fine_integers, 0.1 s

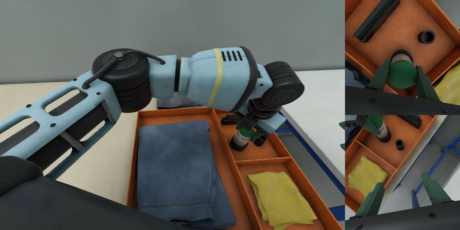R 492 -339 184, 16 39 -91, 93 -37 0, 70. L 517 -143 85, 14 -10 -98, -63 -78 -1, 44. Base. Head 16 48. Camera 200 22 459, 64 18 -74, 28 -96 0
49225,-33859,18361,-23561,-16070,-5280,6992,51657,-14322,8541,29043,-10213,2594,4450,0,0,0,2805,8391

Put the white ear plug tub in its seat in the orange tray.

49229,-33841,18352,-23543,-16065,-5287,6992,51656,-14322,8141,29041,-10215,2600,3858,-1,0,0,2784,8391
